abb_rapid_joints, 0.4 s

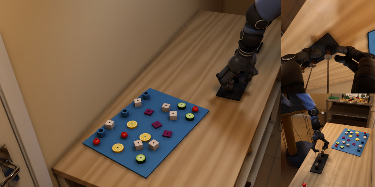R joints 24 134 -87 111 -21 6 69, 120 -977 64, 7 -27 -96, 97 24 1, 39, tips 0 -31 159, 15 30 160, -15 30 160. Torso joints 673. Base. Camera 545 177 897, -3 -81 -58, -99 9 -8
MoveAbsJ [23.8,133.7,-87.3,111.1,-21.2,5.7,69.1], vmax, fine, tool0;
g_MoveTo 39.0;
Set_thumb [0.0,-31.3,158.7];
Set_index [15.2,30.2,159.9];
Set_middle [-15.2,30.1,159.9];
Set_torso [672.8];
Set_base [0.0,0.0,0.0];

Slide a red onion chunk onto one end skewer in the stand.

MoveAbsJ [19.7,134.8,-79.4,112.5,-23.9,10.2,66.1], vmax, fine, tool0;
g_MoveTo 37.1;
Set_thumb [0.0,-30.3,158.6];
Set_index [15.2,29.2,159.9];
Set_middle [-15.2,29.1,159.9];
Set_base [0.0,-0.1,0.0];
